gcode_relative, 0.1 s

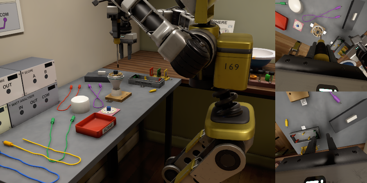R 456 -288 145, 0 0 -100, 99 -12 0, 34. L 426 -116 290, 1 -1 -100, 15 -99 1, 31. Base. Camera -73 1011 496, 31 -88 -36, -94 -33 -1

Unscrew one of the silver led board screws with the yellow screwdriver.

T2 G91 G1 X0.1 Y-0.4 Z0.3 A0.0 B0.0 C-11.0 S0.0
